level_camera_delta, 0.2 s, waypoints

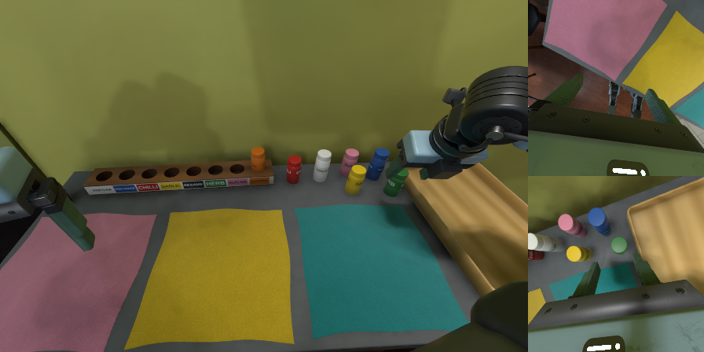R 294 326 359, 2 91 42, 100 0 -5, 59. L -267 245 134, 0 100 0, 94 0 35, 110. Base. Head -20 43. Camera 423, 0 68 73, 100 0 0

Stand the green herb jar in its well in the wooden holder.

R511505500500500500500 L500500500 E500501
